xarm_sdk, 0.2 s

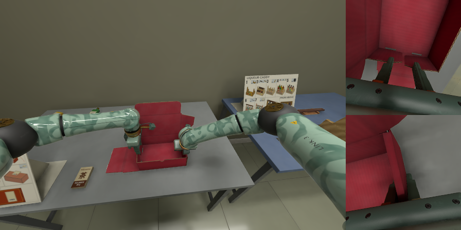R 521 -99 23, 35 3 -94, 0 -100 -3, 15. L 510 136 88, 1 1 -100, -100 1 -1, 43. Base. Camera 146 -7 604, 76 -7 -64, -9 -100 0
right.set_servo_cartesian([521.1, -98.8, 23.1, -178.2, -20.4, -0.5])
right.set_gripper_position(117)
left.set_servo_cartesian([509.9, 136.2, 88.1, -179.6, 0.5, -90.5])
left.set_gripper_position(329)
base.move(0.0, 0.0, 0.0)

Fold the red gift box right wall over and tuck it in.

right.set_servo_cartesian([521.9, -103.6, 10.7, -179.2, -20.3, -0.6])
right.set_gripper_position(67)
left.set_servo_cartesian([509.8, 136.3, 78.7, -180.2, 0.4, -90.4])
left.set_gripper_position(343)
